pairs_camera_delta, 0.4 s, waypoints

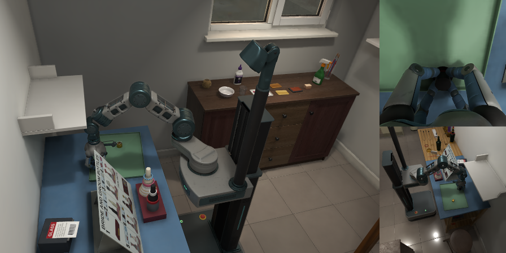R -492 203 1641, -8 80 60, -56 46 -69, 27, tips 0 -22 157, 23 0 157, 0 23 157, -23 0 157. Base. Camera 1211, 8 -80 -60

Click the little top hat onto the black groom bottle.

position x=+129 y=-64 z=-67 rotation rx=+0.6 ry=-4.7 rz=-3.1 grip=-14 thumb thumb_x=+0 thumb_y=+23 thumb_z=-13 index index_x=-35 index_y=+0 index_z=-23 middle middle_x=+0 middle_y=-36 middle_z=-24 ring ring_x=+35 ring_y=+0 ring_z=-22 | base forward=+0 left=+0 turn_left=+0.0
